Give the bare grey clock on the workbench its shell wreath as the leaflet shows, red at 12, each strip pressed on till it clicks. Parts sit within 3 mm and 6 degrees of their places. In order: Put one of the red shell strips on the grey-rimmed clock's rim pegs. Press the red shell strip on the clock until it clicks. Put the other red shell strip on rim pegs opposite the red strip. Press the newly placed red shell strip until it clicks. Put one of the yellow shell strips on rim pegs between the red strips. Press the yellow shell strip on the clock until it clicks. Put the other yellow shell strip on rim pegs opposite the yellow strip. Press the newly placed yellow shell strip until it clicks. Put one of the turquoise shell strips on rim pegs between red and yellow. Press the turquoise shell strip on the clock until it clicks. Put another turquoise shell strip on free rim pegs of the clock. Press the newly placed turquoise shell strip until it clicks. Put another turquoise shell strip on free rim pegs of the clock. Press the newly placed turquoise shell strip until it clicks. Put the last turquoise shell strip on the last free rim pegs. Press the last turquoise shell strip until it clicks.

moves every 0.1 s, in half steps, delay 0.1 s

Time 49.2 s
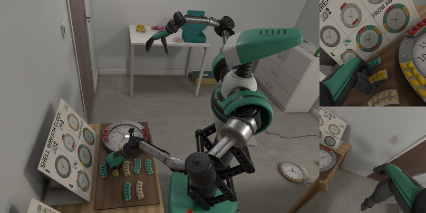C538 R508633553500600500400500509096t515488623i521606624m504606625r487607622l472604602e608599588 L463730413498600500598502518012t515472624i515435625m507456568r490460560l479460555e550655363

L500484500
L500470500
L500454500
L501446506500504500500
L501442520500510500500
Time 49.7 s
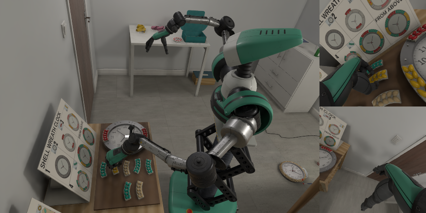C538 R508633553500600500400500509096t515488623i521606624m504606625r487607622l472604602e608599588 L463721414498600501598502517012t515472624i515435625m507456567r490459559l478460554e550652361

L501454540500522498500e490480503
L500472564500536498500e483486512
L503492586500548500500e477496523
L505502604500558500500
L502500615500562500500
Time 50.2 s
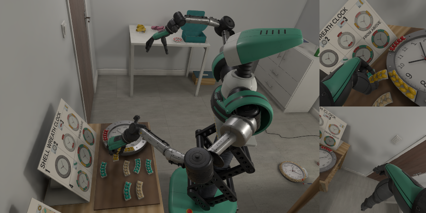C538 R508633553500600500400500509096t515488623i521606624m504606625r487607622l472604602e608599588 L464715431499600500599501483012t515472624i515435625m507456567r490459559l478460554e546650365

L503498617502564500500
L503498617502564500500
L503500617502566500500e460500564
L505500618502566500500e459500574
L503498617502566500500
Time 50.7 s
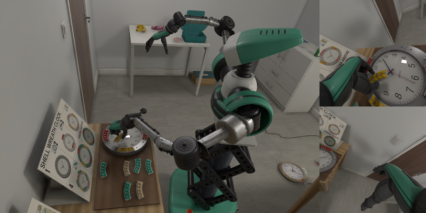C538 R508633553500600500400500509096t515488623i521606624m504606625r487607622l472604602e608599588 L465716462500600501573501432012t515472624i515435625m507456567r490459559l478460554e535651381

L503498617502564500500
L503498617502564502500t499495499
L504502610502562502500
L503506592502552502500
L502510568502538502500
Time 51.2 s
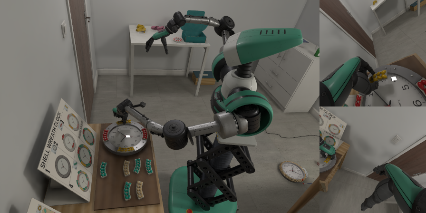C538 R508633553500600500400500509096t515488623i521606624m504606625r487607622l472604602e608599588 L465716490500600502528501404012t514472624i515435625m507456567r490459559l478460554e530655409

L501512540500524502500
L500512518500512502500
hold
L500504500
hold
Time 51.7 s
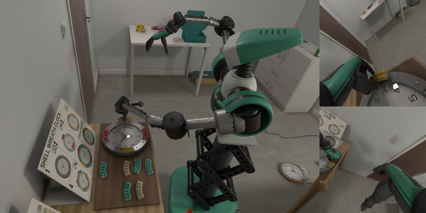C538 R508633553500600500400500509096t515488623i521606624m504606625r487607622l472604602e608599588 L465718496500600502517502402012t514472624i515435625m507456567r490459559l478460554e530656418

L500500500
hold
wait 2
Lt502495499i501505499
hold
L502504498500498500500
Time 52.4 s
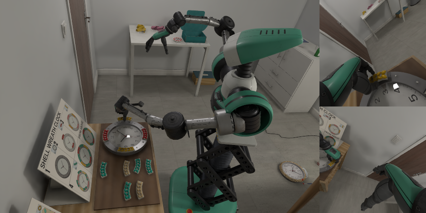C538 R508633553500600500400500509096t515488623i521606624m504606625r487607622l472604602e608599588 L465718496500600502517502402012t515472624i516435625m507456567r490459559l478460554e530656418

L502508498500496500500
L502510498
L502510498500498500500
L502510500
L500508500
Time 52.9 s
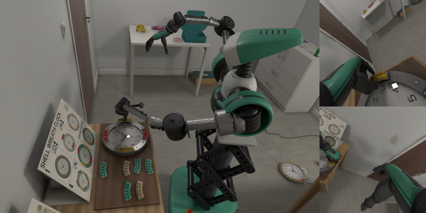C538 R508633553500600500400500509096t515488623i521606624m504606625r487607622l472604602e608599588 L466721495500600502519502402012t515472624i516435625m507456567r490459559l478460554e531657417

L500506500
L500506500
hold
L500502500
hold
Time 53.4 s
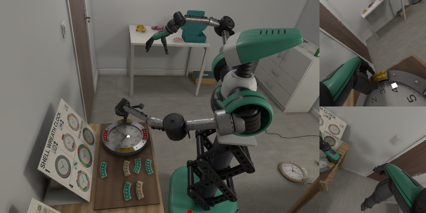C538 R508633553500600500400500509096t515488623i521606624m504606625r487607622l472604602e608599588 L465722495500600502519502402012t515472624i516435625m507456567r490459559l478460554e531658418

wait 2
Lt500497499i500503499
L500502500t500499500i500501500
Lt500501500i500499500
L502500500t500501500i500498500
L502494500t500501500
L500490500
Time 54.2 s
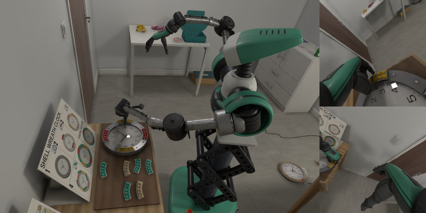C538 R508633553500600500400500509096t515488623i521606624m504606625r487607622l472604602e608599588 L466722495500600502519502402014t515474624i516433625m507456567r490459559l478460554e531658418

L500488500m499500508r500501507l500501506
L500488500m500501507
L500488498t500498500i499501500m500500506
L500488498t500493500i500507500
L500490498t500489500i500511500
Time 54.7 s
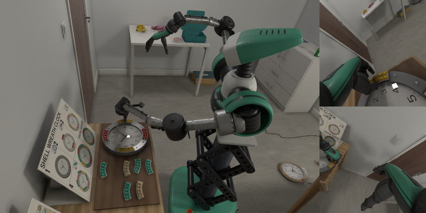C538 R508633553500600500400500509096t515488623i521606624m504606625r487607622l472604602e608599588 L466719495500600502519502402012t515472624i515434625m507457574r490460566l478461560e530657417

L500492500t500497500i500503500r500500499
Li500501500r499500500
Lt500498500i500503500
L500502500t501497499i501505499r500500499l501500499
L500504500t500499500i500501500r501500500l501500500
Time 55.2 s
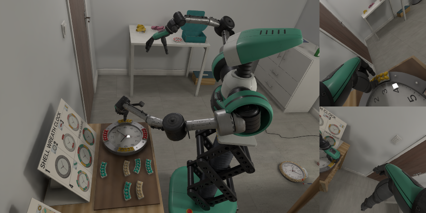C538 R508633553500600500400500509096t515488623i521606624m504606625r487607622l472604602e608599588 L465719495500600502519502402001t515466624i516442625m507456574r490460566l478461560e530657417

L500506500t500501500i500501500
L500508500t500497499i500503499m500500499r500500499l500500499
L502510500t500500501i500501500m499500500r499500500l500500501
L502510500t500500501l500500501e498496502
L500510500t500497499i500503499m500500499r500500499l500500499e499496504
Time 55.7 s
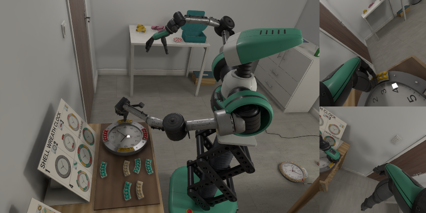C538 R508633553500600500400500509096t515488623i521606624m504606625r487607622l472604602e608599588 L466720495500600502519502402000t515465624i516445624m506456574r490460566l479461560e530657417

L500514498t500495498i500503499m500500497r500500497l500500497
L500518498i500503499
L502522498m500500497r500500497l501500497
L501526496498500498500m500500497r500500497
L501530496i500502500m500500497l501499498
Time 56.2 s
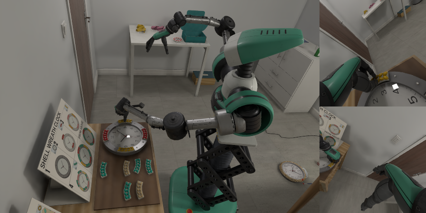C538 R508633553500600500400500509096t515488623i521606624m504606625r487607622l472604602e608599588 L465721496499600503520503402000t515466624i517446624m506456570r490460562l479461556e530657418

L501534496
L501538496m500500497r500499498l500499498
L496502500500500500500
hold
hold
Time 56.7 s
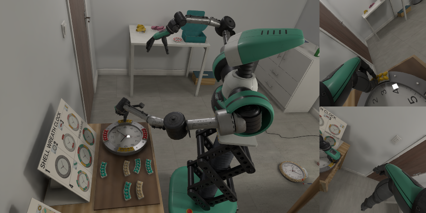C538 R508633553500600500400500509096t515488623i521606624m504606625r487607622l472604602e608599588 L465721496499600503520503402000t516465624i517448624m506456566r490459559l479459554e530657418

Lr500499500
hold
hold
L502494502t500499500i500498500m500500501
L502482498t500505501i499491501m500500502r500500502l500500502
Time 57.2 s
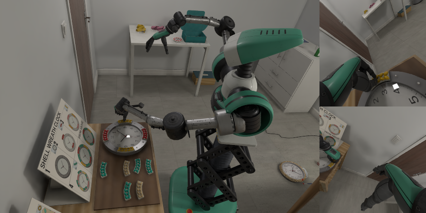C538 R508633553500600500400500509096t515488623i521606624m504606625r487607622l472604602e608599588 L465720496499600503520503402000t515462623i517448624m506456566r490459559l479459553e530657418

L504476485500494500500t500513502i498484502
L510478468500484500500t500515501i498483501m500502505r500501506l500501506
L519488445500472500500
L527494424500462500500m500501504r500501504l501501503e506482386
L535500407500454498500i500498500
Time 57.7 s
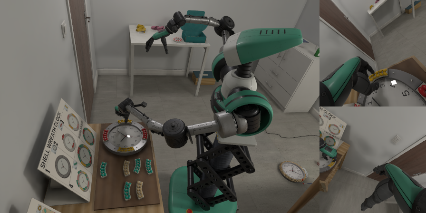C538 R508633553500600500400500509096t515488623i521606624m504606625r487607622l472604602e608599588 L468716486498600502537503407018t515477624i515430625m506458572r490460565l479461559e530654399

L540500398500448498500m500499502
L543500394500446498500
L543498394500444498500
L541500394500444498500
L541500394500444498500
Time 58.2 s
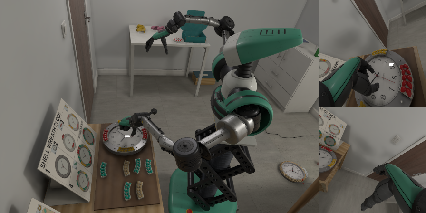C538 R508633553500600500400500509096t515488623i521606624m504606625r487607622l472604602e608599588 L479716459497600502576503435019t515477624i515429625m506457574r490460566l479461559e542650370

L539500392498444498500
R500500500 L539502392498444500500
L539514392498444500500e560492444
L537526397498446498500
L531530409498454498500
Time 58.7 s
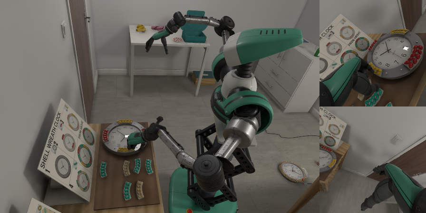C538 R508633553500600500400500509096t515488623i521606624m504606625r487607622l472604602e608599588 L489719431496600501597504478019t515477624i515429625m506457574r490460566l479461559e558649354

L525530428498464498500
L517524456500476498500
L507518477500488498500
L503512492
L500506496498498500500
